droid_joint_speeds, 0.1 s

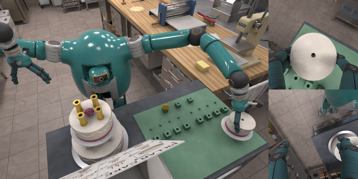R joints 108 96 -56 127 131 -107 -26, 261 -278 298, 0 0 -100, 0 100 0, 126, tips 0 -75 146, 12 74 147, -12 74 147. L joints 102 98 -113 72 -83 58 -50, 457 697 120, 28 31 -91, 73 -69 -1, 102, tips 0 61 146, 12 -58 147, -12 -58 147. Torso joints 487. Base. Camera 854 168 786, -71 4 -71, 8 100 -2

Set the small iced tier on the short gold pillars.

[0.00, 0.00, 0.00, 0.00, 0.00, 0.00, 0.00, 0.00, 0.000, 0.000, 0.000, 0.000, 0.000, 0.000, 0.000, 0.000, 0.000, 0.32, 0.23, 0.20, 0.71, -0.40, 0.49, 0.57, 0.31, 0.000, 0.000, 0.000, 0.000, 0.000, 0.000, 0.000, 0.000, 0.000, 0.000, 0.000, 0.000, 0.00]
